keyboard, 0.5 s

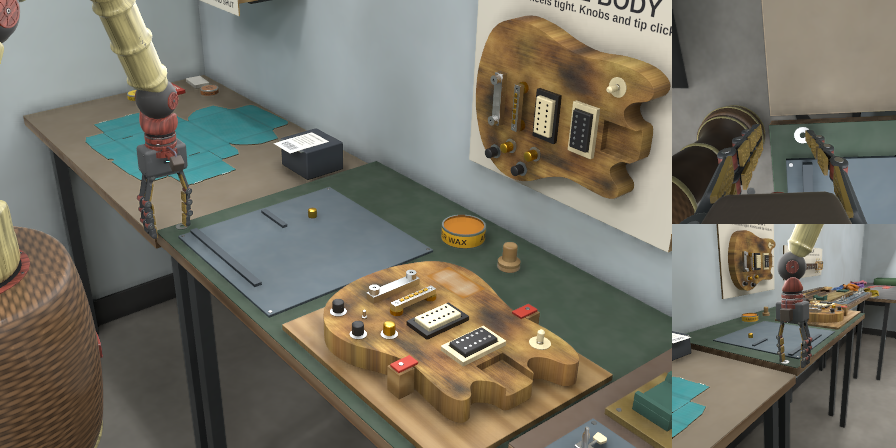R -377 854 1606, -3 100 -2, 82 3 57, 70. Base. Camera 1695, -1 47 88, 100 2 0

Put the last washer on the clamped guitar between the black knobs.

> f2 x1
